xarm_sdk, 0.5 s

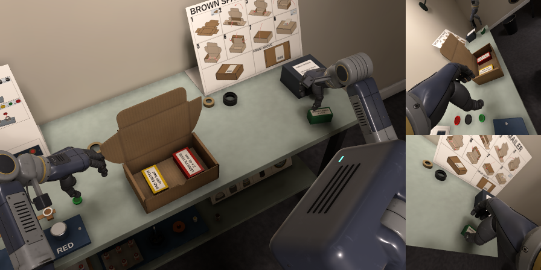R 553 -432 909, 1 1 -100, 98 -21 1, 48, tips 15 15 124, 21 78 125, 4 79 125, -13 79 122, -28 80 110. L 570 241 952, 5 -20 -98, -22 95 -21, 62, tips 15 -8 124, 21 -85 125, 4 -85 125, -12 -86 122, -28 -88 109. Base. Camera -47 258 1758, 57 -31 -76, -50 -87 -2
right.set_servo_cartesian([553.1, -432.3, 909.0, 179.4, -1.0, 77.8])
right.set_gripper_position(428)
right.move_thumb(14.7, 15.0, 124.0)
right.move_index(21.1, 78.0, 125.4)
right.move_middle(3.7, 78.6, 125.3)
right.move_ring(-12.6, 78.9, 121.6)
right.move_little(-27.7, 80.5, 109.6)
left.set_servo_cartesian([570.3, 240.7, 952.3, -168.0, 0.0, -167.0])
left.set_gripper_position(551)
left.move_thumb(15.2, -8.0, 124.1)
left.move_index(20.7, -85.1, 125.2)
left.move_middle(3.9, -85.4, 125.1)
left.move_ring(-12.2, -85.8, 121.7)
left.move_little(-27.8, -88.5, 109.5)
base.move(0.0, 0.0, 0.0)

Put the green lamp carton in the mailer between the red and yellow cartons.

right.set_servo_cartesian([550.9, -480.6, 907.9, 179.8, -0.1, 68.3])
right.move_thumb(14.2, 15.0, 124.0)
right.move_index(21.0, 78.2, 125.4)
right.move_middle(3.8, 78.0, 125.3)
right.move_ring(-12.6, 79.4, 121.6)
right.move_little(-27.9, 80.6, 109.6)
left.set_servo_cartesian([570.4, 240.6, 952.3, -167.9, 0.0, -167.0])
left.set_gripper_position(548)
left.move_thumb(15.2, -7.7, 124.1)
left.move_index(20.6, -84.5, 125.2)
left.move_middle(3.5, -85.7, 125.5)
left.move_ring(-12.2, -85.6, 121.7)
left.move_little(-27.7, -88.5, 109.7)
